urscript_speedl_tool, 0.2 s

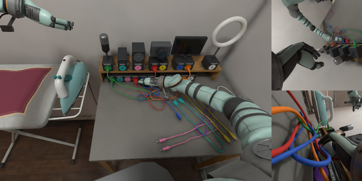R 61 590 510, -38 78 50, -90 -43 -3, 15, tips 14 20 91, 14 59 92, 6 37 62. L -236 226 463, 45 53 72, -85 0 53, 20, tips 13 -23 105, 18 -55 105, 4 -56 105. Base. Head -19 46. Camera 606, 3 79 61, 100 -3 0

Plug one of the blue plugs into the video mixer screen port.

speedl(in_tool([-0.001, 0.004, -0.010, 0.00, 0.00, 0.00]), a=5) # right
rq_move(206) # right
set_thumb([0.000, 0.000, 0.000]) # right
set_index([0.000, 0.000, 0.000]) # right
set_middle([0.000, 0.000, 0.000]) # right
speedl(in_tool([0.000, 0.000, 0.000, 0.00, 0.00, 0.00]), a=5) # left
rq_move(191) # left
set_thumb([0.000, 0.000, 0.000]) # left
set_index([0.000, 0.000, 0.000]) # left
set_middle([0.000, 0.000, 0.000]) # left
set_base([0.000, 0.000, 0.00])
set_head([0.00, 0.00])
